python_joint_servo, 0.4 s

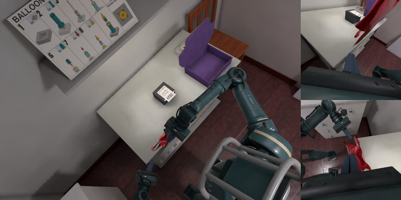R joints 97 35 -79 119 96 -68 -5, 382 12 318, 14 53 -84, 99 -1 16, 2. L joints -3 13 10 121 64 -84 130, 418 168 114, 45 -72 -53, -85 -52 0, 0. Torso joints 382. Base. Camera 162 118 1247, 43 -19 -88, -71 -67 -20
right.servo_j([1.690, 0.607, -1.370, 2.082, 1.672, -1.189, -0.091])
right.gripper.move(0.002)
left.servo_j([-0.053, 0.232, 0.176, 2.104, 1.110, -1.458, 2.267])
left.gripper.move(0.000)
torso.move(0.382)
base.move(0.000, 0.000, 0.000)

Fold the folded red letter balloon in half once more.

right.servo_j([1.705, 0.582, -1.376, 2.033, 1.782, -1.226, -0.088])
right.gripper.move(0.000)
left.servo_j([-0.052, 0.232, 0.176, 2.105, 1.110, -1.459, 2.269])
